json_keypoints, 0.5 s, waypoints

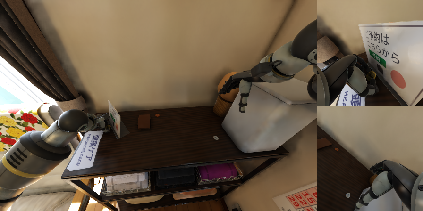R 532 -271 221, 0 0 -100, 100 0 0, 81, tips 13 -10 103, 18 89 104, 3 90 105, -11 90 102, -24 88 86. L 639 202 14, 10 -25 -96, -94 -34 -1, 12, tips 15 -22 91, 15 -56 92, 5 -37 57, -8 -34 51, -18 -33 47. Camera 275 -9 417, 78 -8 -62, -10 -99 0
{"right": {"points": [532.1, -271.3, 341.3, 481.9, -271.2, 221.2, 582.5, -271.3, 221.3], "thumb": [12.5, -10.3, 103.3], "index": [17.8, 89.0, 104.3], "middle": [3.3, 89.6, 105.3], "ring": [-10.6, 89.9, 102.2], "little": [-23.7, 87.8, 85.8]}, "left": {"points": [627.5, 232.8, 129.0, 623.9, 197.0, 13.4, 654.1, 207.8, 13.6], "thumb": [14.8, -21.5, 90.7], "index": [14.9, -55.7, 91.7], "middle": [5.5, -36.6, 56.9], "ring": [-8.4, -33.6, 51.3], "little": [-18.0, -33.2, 46.5]}}

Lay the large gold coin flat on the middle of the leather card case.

{"right": {"points": [532.4, -271.3, 340.7, 482.1, -271.2, 220.7, 582.7, -271.3, 220.7]}, "left": {"points": [626.1, 233.6, 140.4, 624.5, 197.5, 25.1, 650.8, 207.2, 25.1], "thumb": [14.7, -23.5, 89.5], "index": [15.6, -51.8, 90.4], "middle": [5.5, -36.6, 55.8], "ring": [-8.5, -34.4, 50.5], "little": [-18.0, -34.2, 46.0]}}
